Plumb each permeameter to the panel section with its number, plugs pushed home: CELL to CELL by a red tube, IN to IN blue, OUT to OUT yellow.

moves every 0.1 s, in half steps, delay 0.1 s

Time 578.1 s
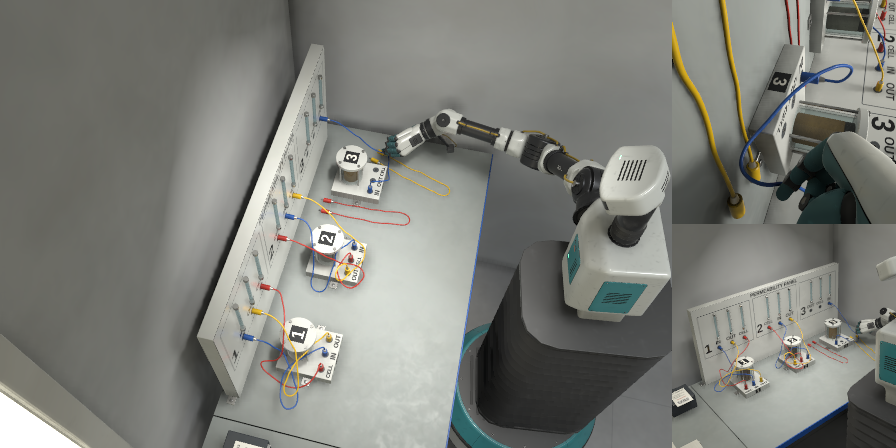C558 R537929594432558545444500417013t515527625i515567626m507543574r490540566l479539559e645879547

R488540508
R495532503
R499526498
R502516495
R502508495
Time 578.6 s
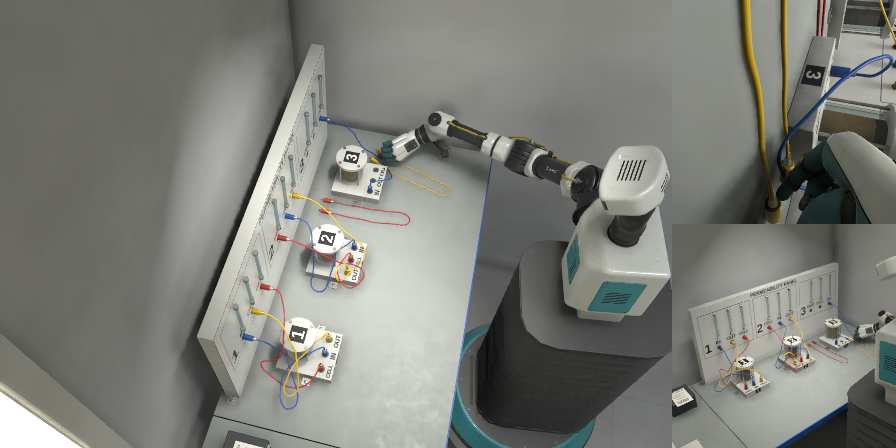C558 R535938596432558545444500417013t515527625i515567626m507543574r490540566l479539559e634880543

R503502496
hold
hold
Rt501506500i501494500
hold
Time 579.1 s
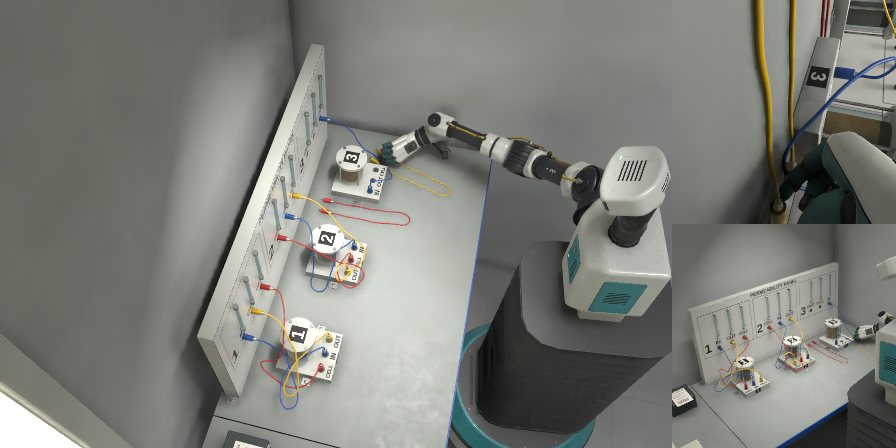C558 R535939596432557546444500417013t514527625i515566626m507543574r490540566l479539559e632880543

R503498496
Rt501506500i501492500
Rt501505500
Rt500506499i501492499
Rt501507498i502489497
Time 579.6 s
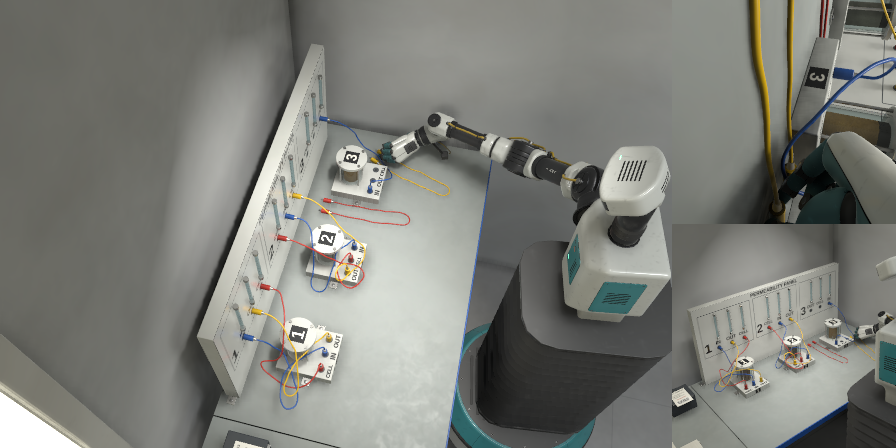C558 R534939596432557545444500417003t515534625i515562627m507543574r490540566l479539559e633880543

Rt502518494i504478492m500500497r500501498l500501498
Rt503527489i506469487r500500497l501500497
Rt504529487i507467485m500500497
Ri506468485m500500497r500500497l501501497
R504500500501500497500t504529487m500500497r500500497l501501497
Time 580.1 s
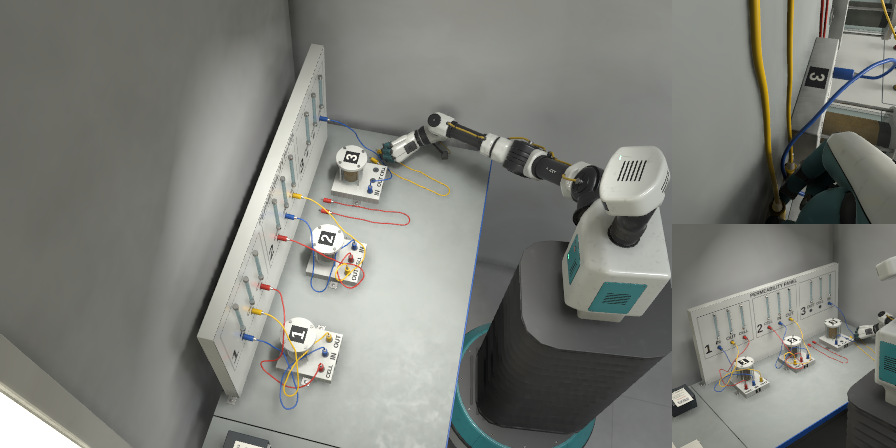C558 R534939596432557545444499417000t515536624i515560627m507544571r490540563l479539557e632880543

Rm500500497
Rm500500497r500500497l500500498
hold
Rm500500497r500501497l500500498
hold
Rm500500497l500501498
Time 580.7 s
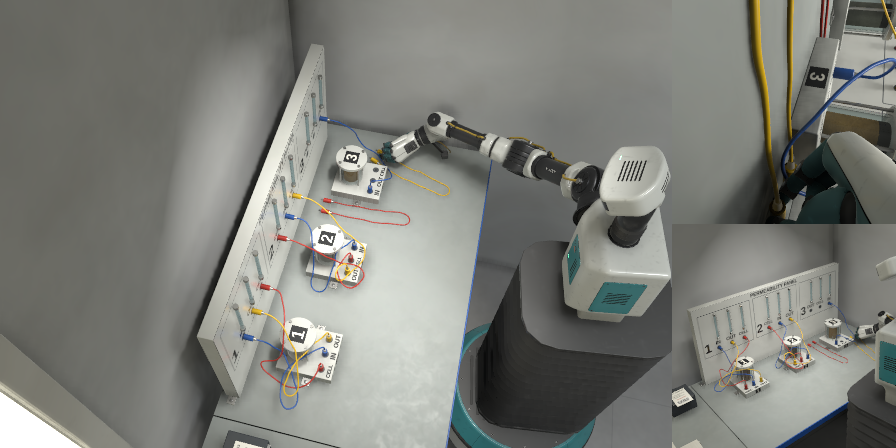C558 R534939596432558545445500417000t514537624i515560627m507544566r490540558l479540553e632880543

R504494498
R504484498m500501498r499501499
R505468497499502498500
R506448495496502497500t504526489i505471486r499501499l500501500
R508438489491504495500t502518494i503478492m500501499r500501499
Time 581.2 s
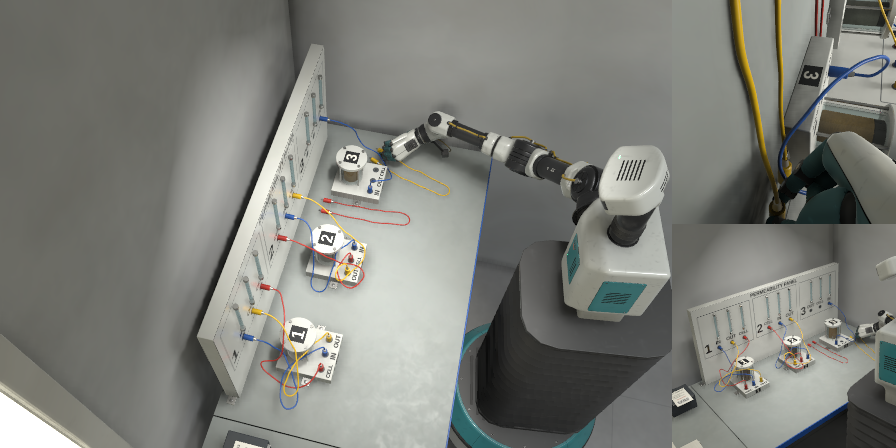C558 R535936596433558545444500417001t514537624i516560627m507545563r490542556l478541551e634880543

R512436483484508490500t502514496i502482494r500502499
R515442480480512485500
R516442477476514483500
R514446478472518483500t503516495i503482494
R513446476471520481500
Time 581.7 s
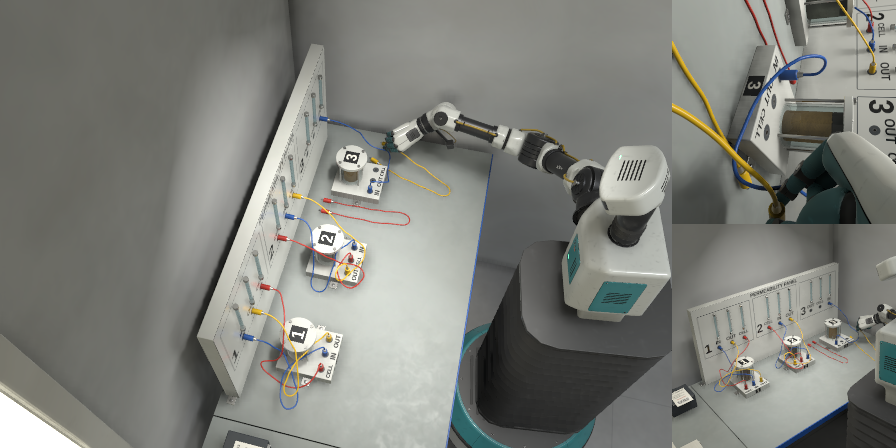C558 R538923592443571541437494422003t513535625i515559627m507546562r490543556l478542551e644878548

R511448477471524481500
R509448473470526479500
R509450473470530479500
R508450474468534480500
R507454472469536482500
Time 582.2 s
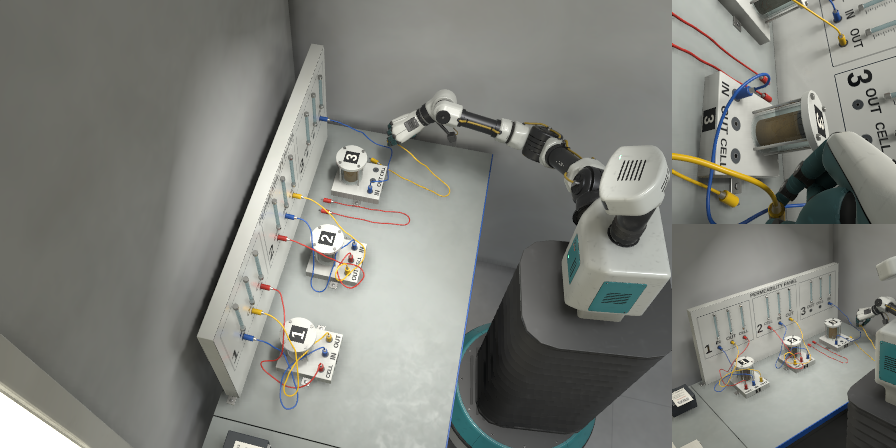C558 R541912587464588531421489440003t514535625i515559627m507546562r490543556l478542551e646874551

R505456473472540483500
R502458472472544483500
R500462473470548483500
R498468472472550487500
R496474473472554489500
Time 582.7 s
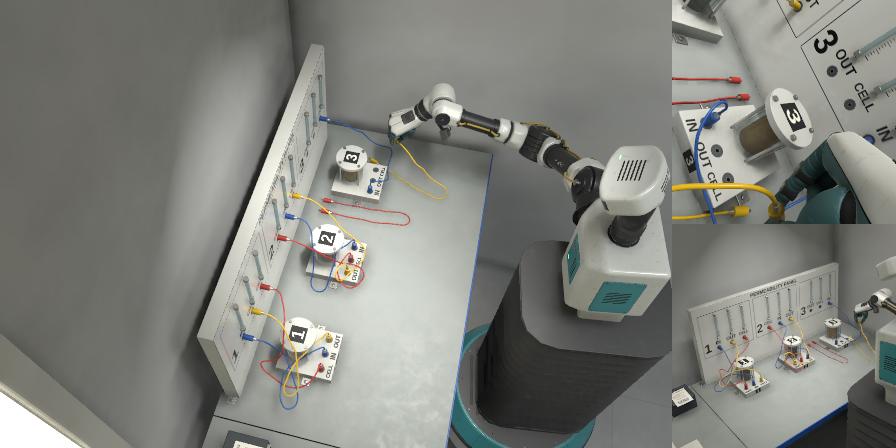C558 R542904580486598517404491473003t514535625i516559627m507546562r490543556l478542551e644873551

R493480472474556492500
R491484473473558495500
R490488474475560499500
R489494477477562502500
R489500477478562506500
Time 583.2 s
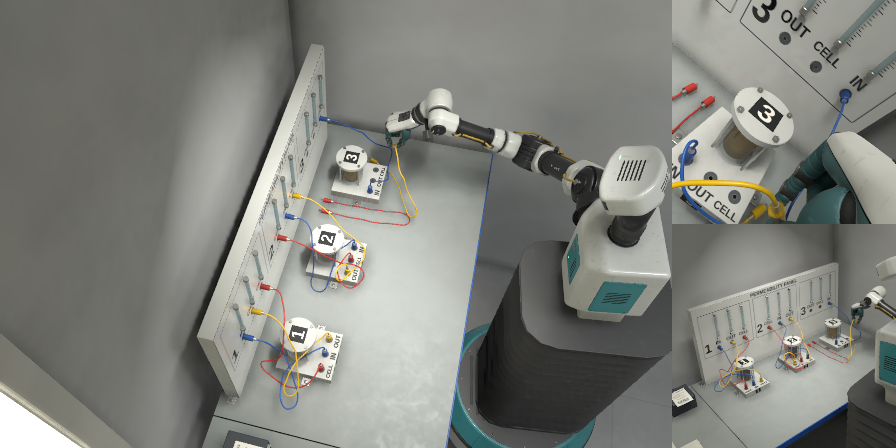C558 R540900574494600499402494521003t514535625i516559627m507546562r490543556l478542551e640878546

R486506476480562510500
R484510477480560514500
R482516477482560518500
R482518480482558522500
R479524479483558524500t503518494i504481493
